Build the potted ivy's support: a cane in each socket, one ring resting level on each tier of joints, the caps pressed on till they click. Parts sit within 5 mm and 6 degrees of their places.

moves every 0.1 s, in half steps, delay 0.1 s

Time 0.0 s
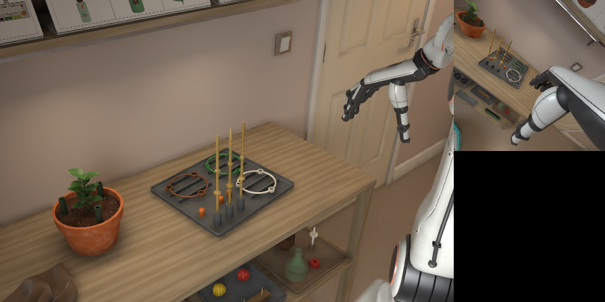C531 R594635511500600500432500573136t521485675i530648677m506649678r482650673l460647646e585558394

hold
Ri499500500m500498500
Ri497500500m500473498r500485502l500497502
Ri494500500m501437479r501441491l502469509
Ri493500499m502423446r502416458l509424494
Rm503445439r503430424l510414454
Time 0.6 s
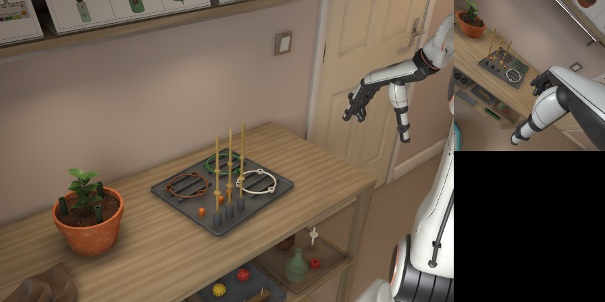C531 R594635511500600500432500573118t521485675i525648677m506600666r483608670l462626654e585558394

Rm502477457r501468434l507445436
Rm501495484r501494466l501486451
Rm500498491r501500492l500501478
Ri499501500m500500493r501500497l501501492
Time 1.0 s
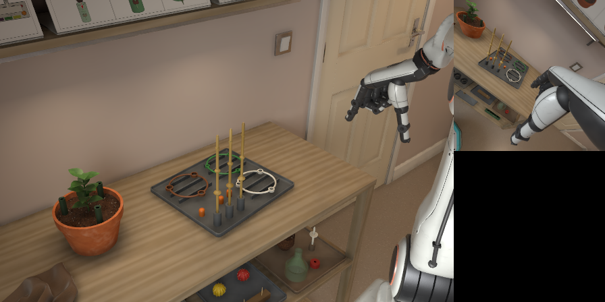C531 R594635511500600500432500573097t521484675i522643678m509562612r485557596l469555591e585558394

R485500500501500498500t500506501i500496500l501501496
R467498500502498493500t500511501i500490500l501501498
R436498500505496488500t500513501i500488500
R407498499509494485500t500513500i500489500
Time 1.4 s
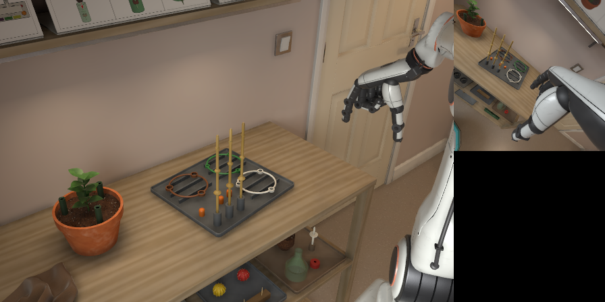C531 R589635511503600501431501572084t522493676i522635678m509562605r486557594l470556585e585558392

R388498497513492484500t500512500i500488500
R386498498516492488500t500513500i500488500
R384496498518492491500t500513500i500489500
R384498498521492495500t500512500i500488495
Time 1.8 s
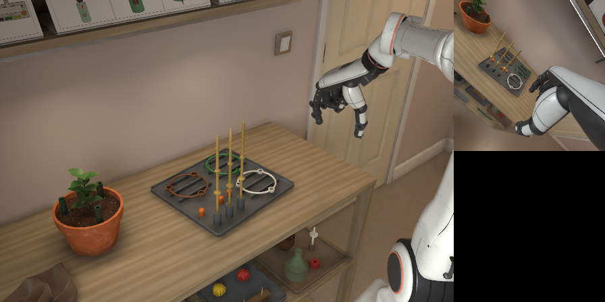C531 R567635511514599510428503569061t522509677i522620678m509562605r486557594l470556585e585558384

R384498496520492499500t500510499i500488489
R386498498521492501500t500509493i501488481
R388498497520492505500t500510486i502490484
R390498497521492509500t500507486i502490490
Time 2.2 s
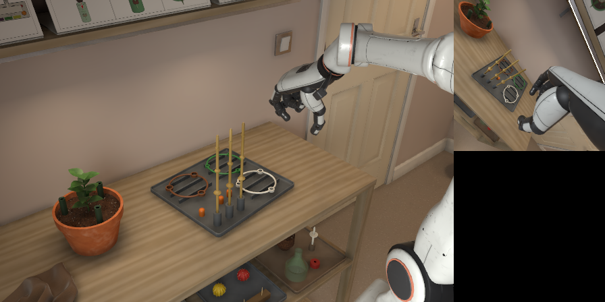C531 R542634512516596524424496565038t522523673i522603662m509562605r486557594l470556585e589559381

R390500499519490512500t500503492i501496497
R390500499518490514500t501506490i500497499
R390500499518492516500t502511493i500497500
R390500499516492516500t500502500i500497499l500500499
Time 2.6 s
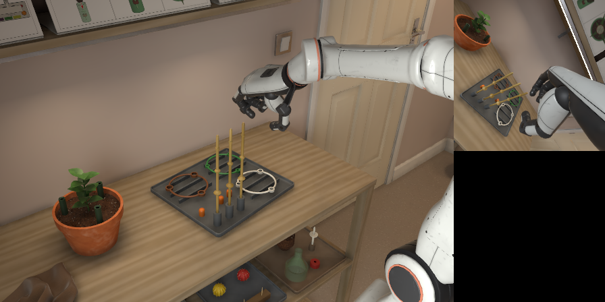C531 R518634513508592538421483559026t522532658i524597656m509562605r486557594l470556585e591559384

R392502498515492519500t500504501i501492497m500500497r500501497l500500497
R392502498514490521500t500500498i500499500m500500501r500501500l501500500
R391504494512490524500i500500501m500500501r500500501l500500501
R393508492510490524500t501500498
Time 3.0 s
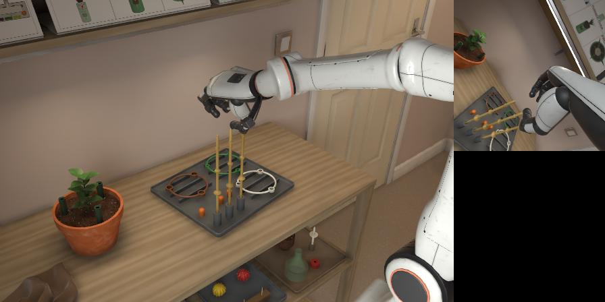C531 R494634514495588547421468552019t523537656i524592656m509561604r486557592l470556584e588558391

R393516485506488525500t501501499i500499500
R399522482504488524500t501507498i501494498m500500498r500500498l501500498
R404528479502486524500t500502500i500499500m500501500r500501500l501500500
R404538472498484525500t500502501i499501501m500500501r500500501
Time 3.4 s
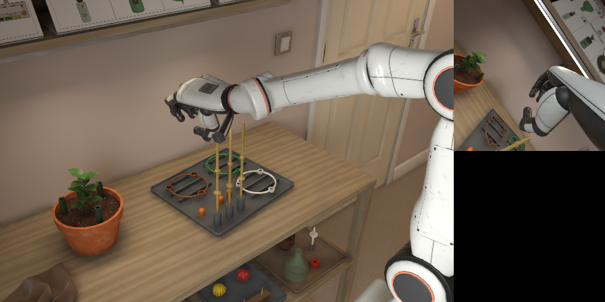C531 R471637512477584549424453545015t524540653i525590655m509561604r486557593l470556584e581558399

R409548467496484526500i499503501r500500501
R417556463492482525500m500500501
R426564461489482523500
R435572456487480522500
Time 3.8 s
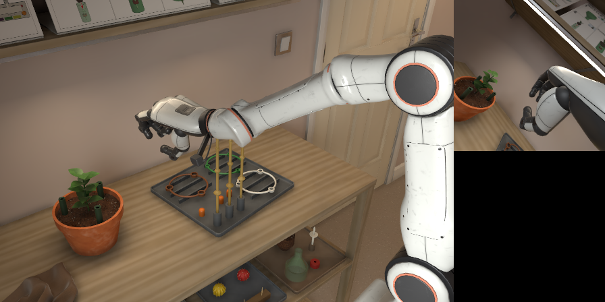C531 R450648505458581542427443538016t524540655i524593657m509562606r486557594l470556585e570560408

R443576452483480521500
R447578453480480517500
R450578455480480517500
R449580453478478518500
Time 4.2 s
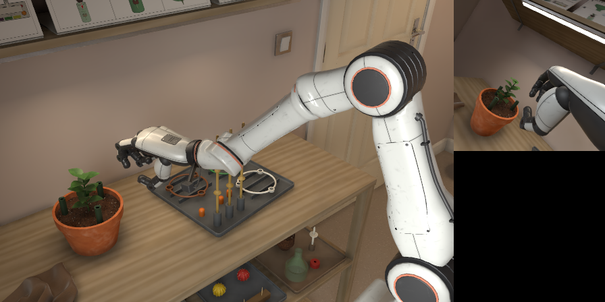C531 R436665494443578524430438535016t524540655i524593657m509562606r486557594l470556585e558566418

R454578458479480516500
R461578468483484513500
R472570480488488509500
R486550493493494506500
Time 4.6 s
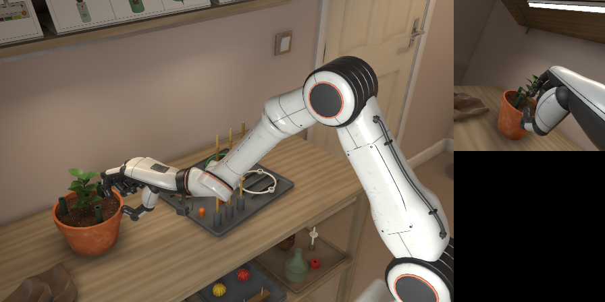C531 R426681485434575506431436535016t524540655i524593657m509562606r486557594l470556585e545576429

R496530501
hold
hold
hold
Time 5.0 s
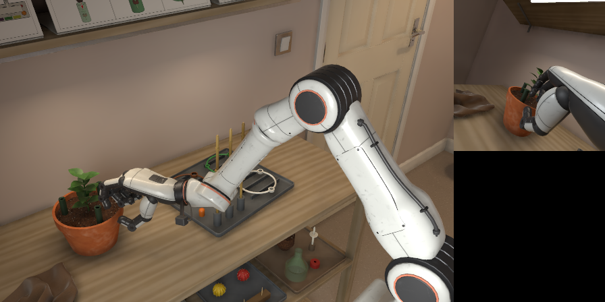C531 R424687485432574503432436535016t524540655i524593657m509562606r486557594l470556585e540582434

hold
hold
hold
R504496499
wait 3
R500508506t501505500i501495500
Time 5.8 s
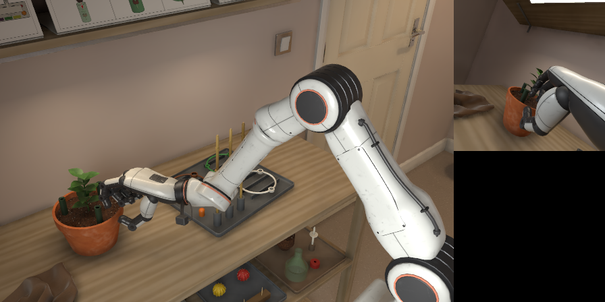C531 R424687485432574504432436535016t524540655i524593657m509562606r486557594l470556585e540581434

R497518511
R497528511500502500500i500495500
R499530504t500502500i500495500
R498526500i500495500
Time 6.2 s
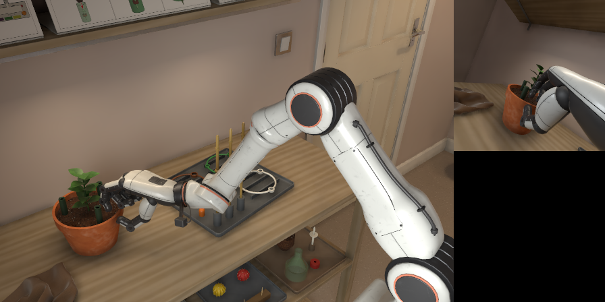C531 R423691487433574504432436535009t525545655i525589657m509562606r486557594l470556585e538584436

R498518500t500502500i501495500
R500508500t500503500i501494500
Rt499504500i500498500
Rt500504499i500500499
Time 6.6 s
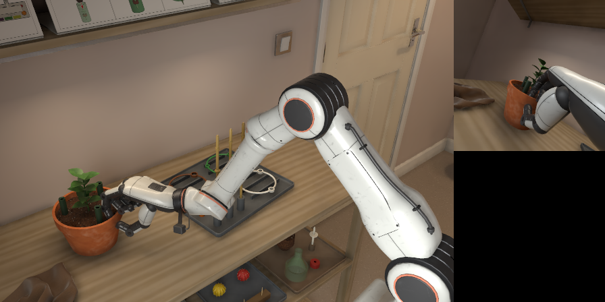C531 R423695487432574504432436535005t525547655i526584657m509562605r486557594l470556585e536587437

Rt500504499
Rt501502499i501495498m500500499l500500499
Rm500500497r500500498l500500498
R504500499t500501499i500494499m500500496r500501497l500500497
R511500495r500501497
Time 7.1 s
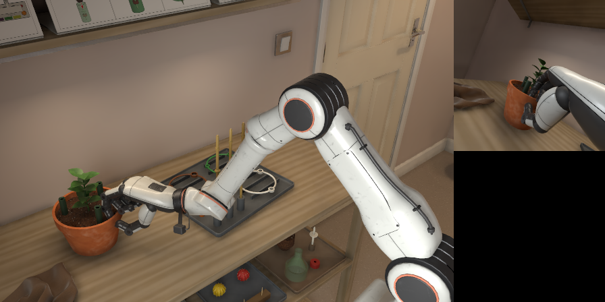C531 R423695487432574504432436535001t525550655i526583656m509562604r486557593l470556584e536587437

R520498489i500496499m500500498r500501497l501501498
R533500483t500501499
R546500476t500501499i501495496m500500498l500500499
R555498472t500502499i502490495r500500498l500500499
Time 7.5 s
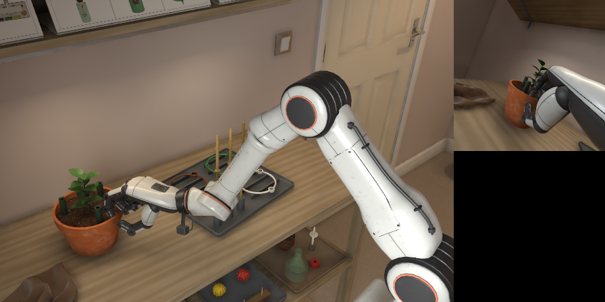C531 R426695486433574504432436536002t525551654i525587660m509562601r486558589l470556581e537585437

R557498471i502489494m500500498l500500498
R553498474t500502499i502489494m500500498r500500498
R555498474t500502499i502488493m500500498
R555498474m500500498r499501498l501501499
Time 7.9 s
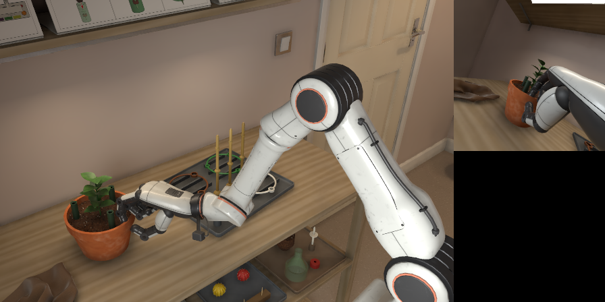C531 R435695480433574505432436536000t525553653i524587660m509562598r486558588l470556579e542581435

R555498474t501502499i503487493l501501499
R555498474t501502499m500500499l500501498
R555498474i503487493m500500499r500500498
R546498476t500502500i502487493m500501498r500501498
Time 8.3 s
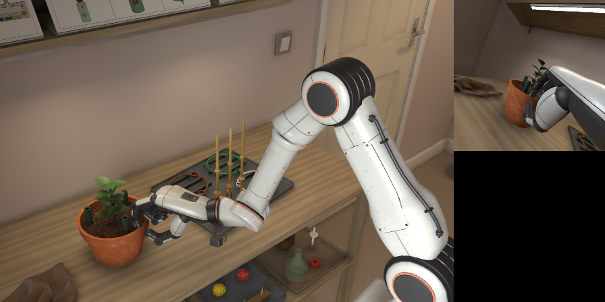C531 R445695476433574505432436536000t525555651i525585659m509562596r486559586l470558578e546577433

R536500481t500502499i502487492l501500499
R526500487t500505499i502486492m500500498r500501499l501500499
Ri503485492r500500499
Rt501506498r500500498l500500499
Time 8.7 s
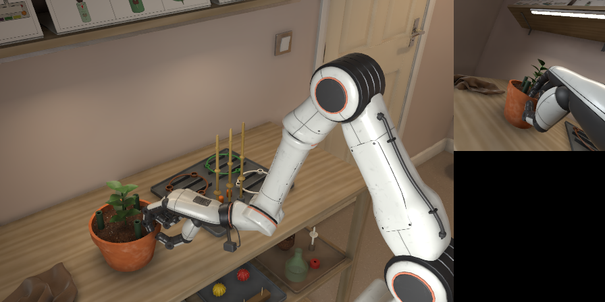C531 R452695472433574505432436536000t525556651i525583658m509563594r486559584l469558576e549575432

Rt501506498i503484492m500501499r500501498
Rt500505499i502488494r500501499
Rt500502499i501496498m500500499r500500501
Rt500499500i500501500m500499501l500500501
R507488496t500498500
R509470496t500497500i500501499
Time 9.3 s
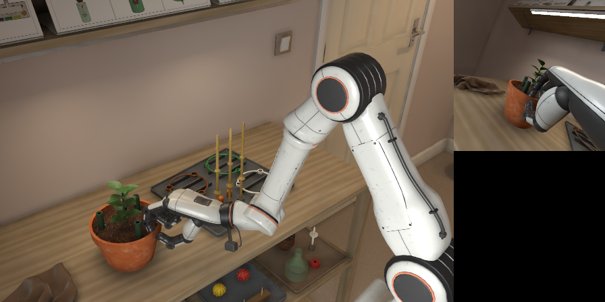C531 R452695472433574504432436536000t525556651i525585659m509562593r486559583l469558576e549575432

R510450498500500502500t500497500i500501499l501500500
R511442501499502504500t500494501i499506499m500500502r500499502l501499501
R515452509497508511500t499489502i499509499m500500506r500499503l501498504
R518468516494514518500t499490503i499506499m500500508r499501505l501498504
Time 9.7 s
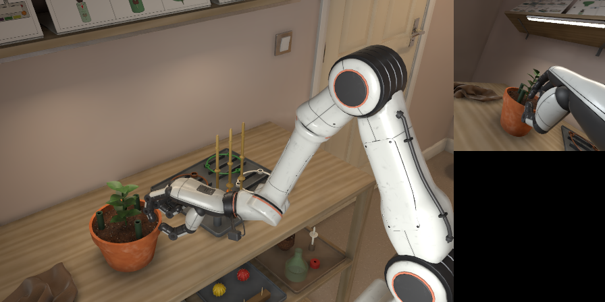C531 R454684472431572505434434537003t525551652i525589658m509562595r486559585l469557577e554570427

R518482524494520524500t500493502i500502499m500500508r499501505l501498504
R519494528493524529500t500497501r500500503l501499503
R521500528493524529500r500500503l500500503
R521502526493522529500t500499501m499500502r500499502l500500502
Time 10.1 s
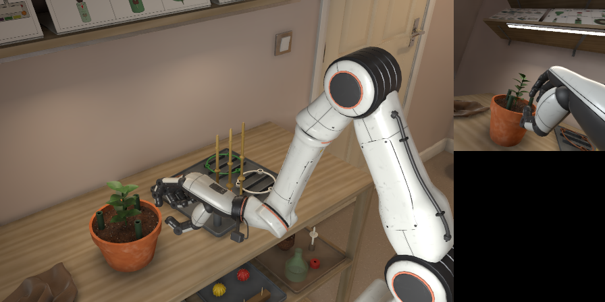C531 R458680478420559513453427549014t524542654i524593657m509562604r486559590l470555582e553572429

R519502526493522529500r500499502l500501502
R519502526493524529500m500500501
R520500522493524529500r500499502
R522500521493524531500
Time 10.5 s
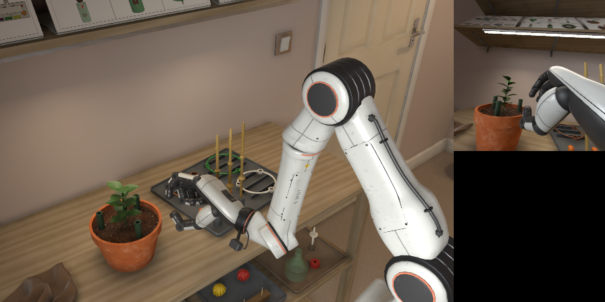C531 R462679484413543524478423559015t524541655i524593657m509562605r486558592l469556584e545579435

R523500519493524531500
R523498517493524529500
R522496515493524529500
R522496513493524529500
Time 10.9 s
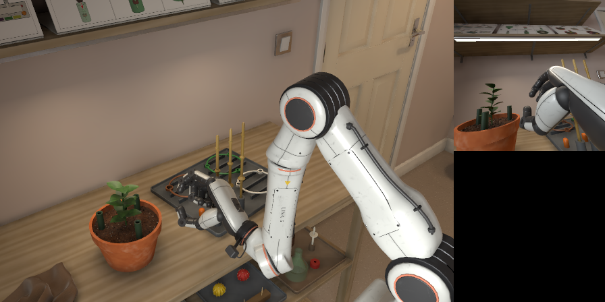C531 R467678489411526537505424565015t525541655i524593657m509562605r486557594l469556585e536586437

R524496513493524529500
R526494512493524531500
R525492510495524530500
R523490509495526528500
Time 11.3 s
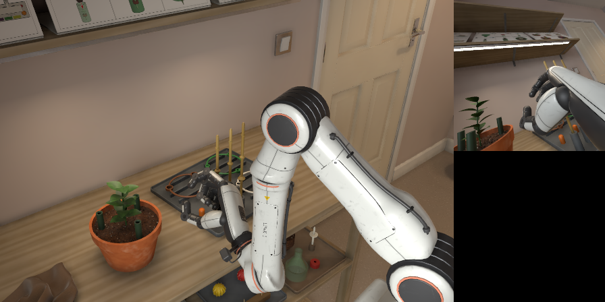C531 R472676492415510551532432566015t525541655i524593657m509562605r486557594l469556585e528592435

R525490508493526529500
R527490508493524531500
R527490508493524531500
R526488506493524529500
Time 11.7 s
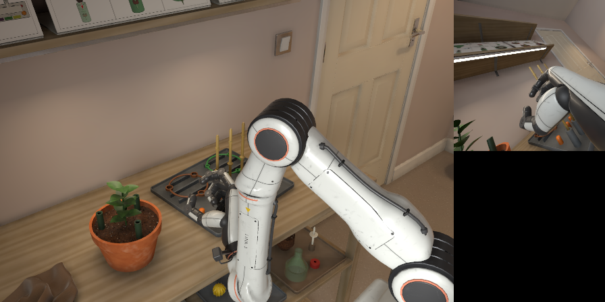C531 R478673495425496566557445561015t525541655i524593657m509562605r486557594l469556585e522596429

R526488506493524529500
R526486506493524529500
R526486506493524529500
R529486507493524529500
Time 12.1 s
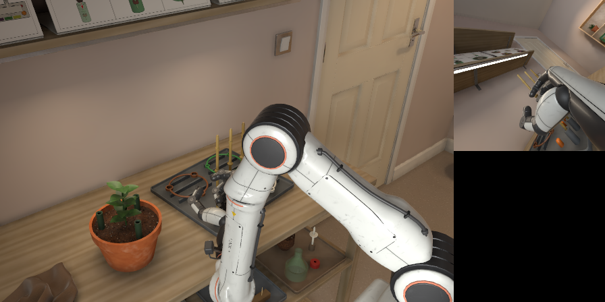C531 R484670497439486578576462553015t525541655i524593657m509562605r486557594l469556585e519596423

R527484508493524529500
R527484508493524529500
R525486508492524527500
R524486513492524527500
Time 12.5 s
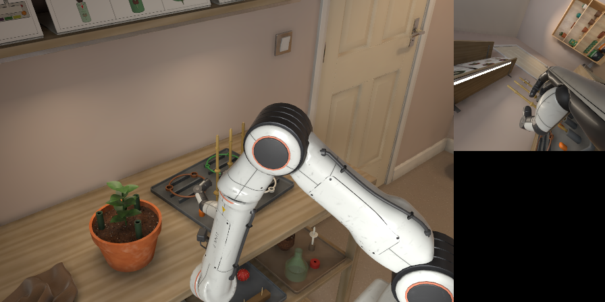C531 R491667499458479588590483539015t525541655i524593657m509562605r486557594l469556585e519594419

R519486520493520522500
R513488526494514518500
R504492526497508511500
R500496525
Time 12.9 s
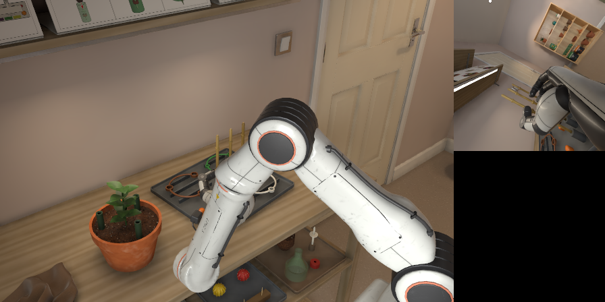C531 R495664503473478594596499528015t525541655i524593657m509562605r486557594l469556585e521591419

R500498515
R501498506
hold
hold
R500502510500502502500t500505500i501494500
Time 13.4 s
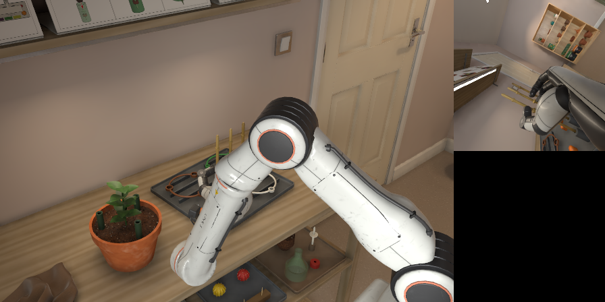C531 R494664506474478594596500527015t525541655i524593657m509562605r486557594l469556585e521591421

R497504521
R496502526i501494500
R497500521t500502500i500494500
R498498515498500500500t500502500i500495500
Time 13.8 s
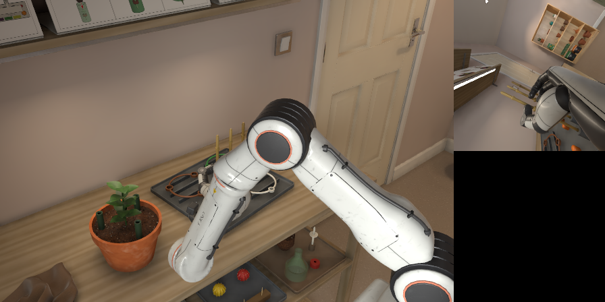C531 R493665510475477594597500526008t525545655i525587657m509562605r486557594l469556585e521593423

R499498511t500502500i501494500
R501498506t500504500i501494500
Rt500504499i501494499
R502498500t500505499i500494499
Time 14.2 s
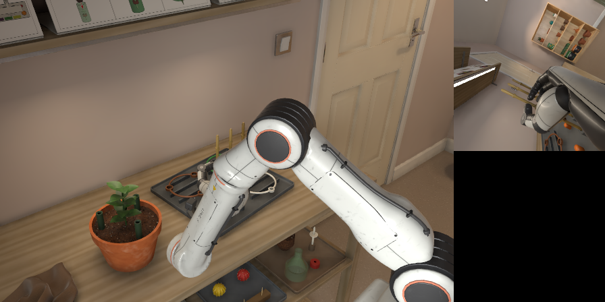C531 R493665513475478594597501526001t525548655i526580657m509562605r486557594l469556585e521594424

Rt500504500
Rt500504500i500497500
Rt500504500
R504496499t500502498i501497498m500500499r500500499
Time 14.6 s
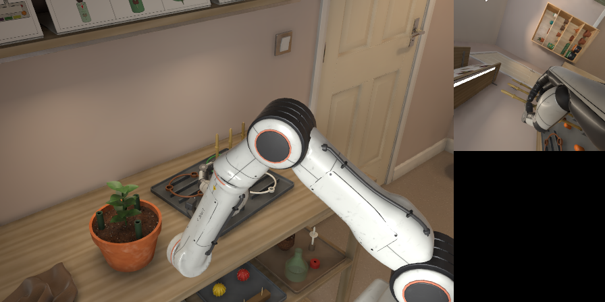C531 R492665513475478594597501526000t525553655i526576657m509562605r486557594l469556585e521594424

R504480499t500505496i501494496m500500496r500500496l501500496
R502462500t501508495i502491494m500499495l501501496
R502442500m500500495r500500496
R500432500m500500495r500500496l501501496
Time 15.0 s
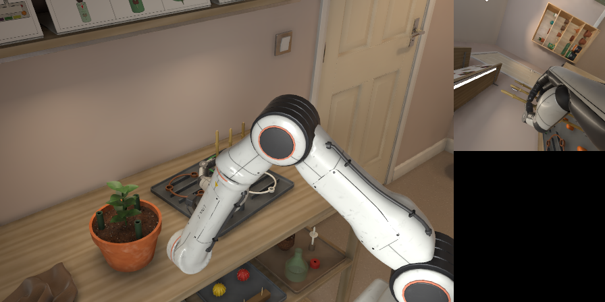C531 R492661513475478594597501526000t524553655i526575656m509562602r486557590l470556581e523591423

R489432499t501509496i501491496m500500496r500501496
R472440495502498501500m500500496r500501496l501501497
R443450487502496501500m500500496r500501496l500501497
R419460481502496501500m500500496r500501496l500501497
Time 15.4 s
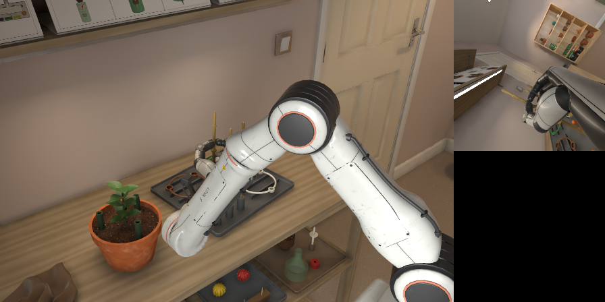C531 R489647512474478594596501527000t524552655i526575657m509561596r486558586l470557578e529583419

R406462478502494500500t501510495m500500496r500501496l500501497
R408462480502492500500
R410462479502492500500m500501497r499502498l500501498
R408462480502492500500
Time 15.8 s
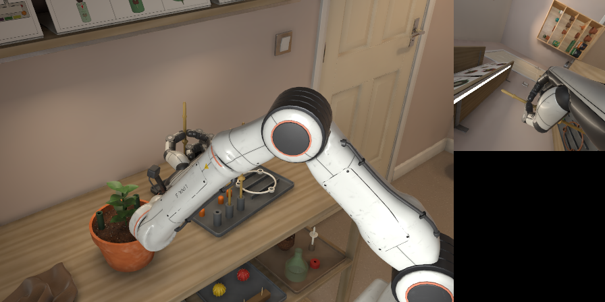C531 R470639508471477593595501530000t524552655i526574657m510562591r486559581l469559574e525585415

R406462478502492500500m500502498r499502498
R406462478502492500500
R408462478500490500500
R410462477500490500500
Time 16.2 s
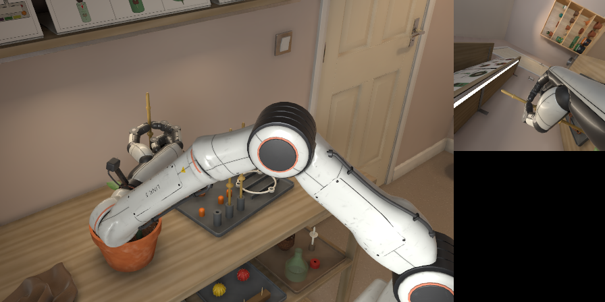C531 R448630504467476591594501534000t524552655i526574657m510564589r485561580l469560573e519591412

R409462473502490500500
R409464467502490500500
R418468461501490498500
R429470454501488498500
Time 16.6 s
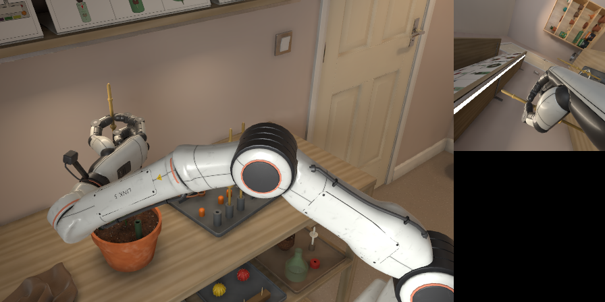C531 R427622498463476590592501539000t524552655i526574657m510564589r485561580l469560572e512599409

R456482449502490500500
R486494446502492500500
R509512444502492500500
R518524448502494500500
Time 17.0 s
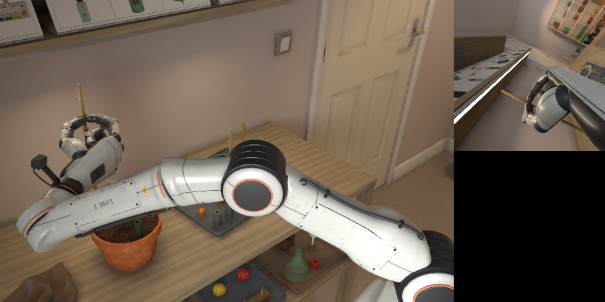C531 R416619487458476587590500544000t524552655i526574657m510564589r485561580l469560572e509603404

R515528467
R507526488
R504516499
hold
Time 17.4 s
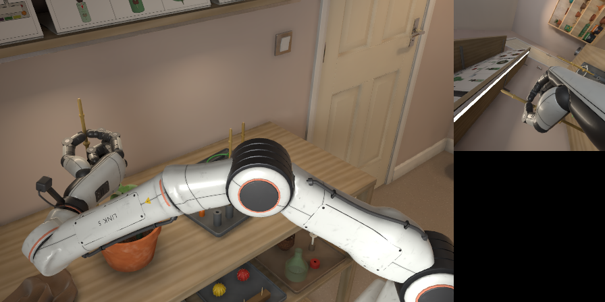C531 R418624479455475586589499546000t524552655i526574657m510564589r485561580l469560572e510601401

hold
hold
R504504501
R505508503
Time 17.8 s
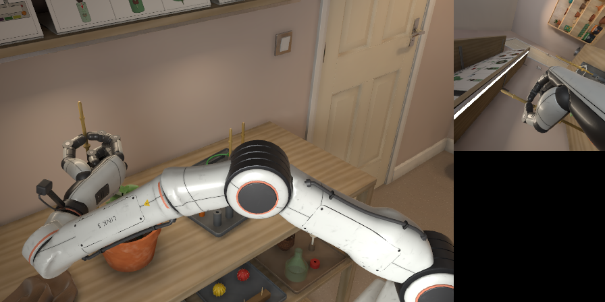C531 R418625479455475586589499546000t524552655i526574657m510564589r485561580l469560572e509601401

R505514503
R504516501
R504524499
R504530499
